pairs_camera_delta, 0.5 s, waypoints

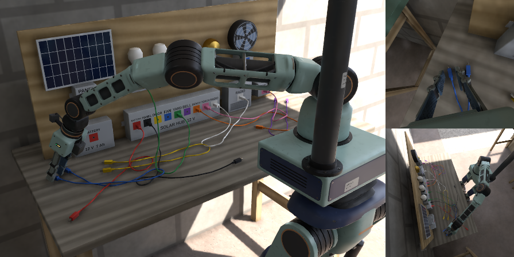R -436 139 1269, -44 72 54, 37 -40 84, 32. Base. Camera 684, -3 -90 -43

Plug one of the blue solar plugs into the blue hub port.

position x=+0 y=+1 z=+0 grip=-32
